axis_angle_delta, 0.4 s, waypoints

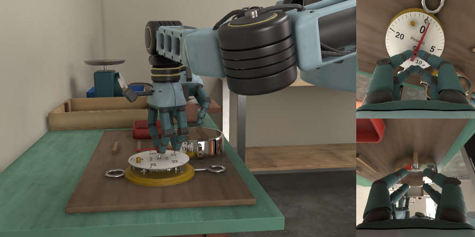R 368 -208 82, -1 62 -79, -100 -2 0, 30, tips 19 -23 131, 19 23 131, -19 23 131, -19 -23 131. L 440 6 72, 0 0 -100, 37 -93 0, 6, tips 19 10 130, 19 -12 130, -19 -6 130, -19 3 130. Base. Camera 472 781 290, -7 -98 -21, -100 7 -2

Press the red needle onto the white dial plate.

right position: -0.1 0.0 0.0; rotation: -0.97 -0.02 0.23 0.2; thumb: 0.0 0.0 0.0; index: 0.0 0.0 0.0; middle: 0.0 -0.1 0.0; ring: 0.0 0.0 0.0
left position: 0.2 0.1 -0.8; rotation: -0.07 -0.26 0.96 0.3; gripper: 0.0; thumb: 0.0 -2.2 -1.2; index: -0.1 3.6 -2.5; middle: 0.0 3.4 -2.5; ring: 0.0 -3.3 -2.7
base: 0.0 0.0 0.0
